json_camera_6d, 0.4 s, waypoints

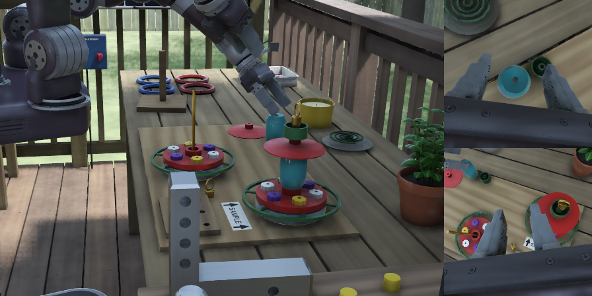R 52 -198 1164, 50 53 68, 66 27 -70, 34. L 154 -114 1600, 60 80 -4, -46 30 -84, 72. Camera 557, 2 -94 -34
{"right": {"position": [0.052, -0.198, 1.164], "rotation": [0.558, -0.801, 0.215, 0.662, 0.273, -0.698], "gripper": 0.034}, "left": {"position": [0.154, -0.114, 1.600], "rotation": [0.659, -0.522, -0.542, -0.455, 0.297, -0.840], "gripper": 0.072}}

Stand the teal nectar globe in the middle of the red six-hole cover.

{"right": {"position": [0.053, -0.198, 1.164], "rotation": [0.558, -0.802, 0.215, 0.662, 0.273, -0.698], "gripper": 0.034}, "left": {"position": [0.152, -0.054, 1.622], "rotation": [0.655, -0.527, -0.541, -0.455, 0.296, -0.840], "gripper": 0.072}}
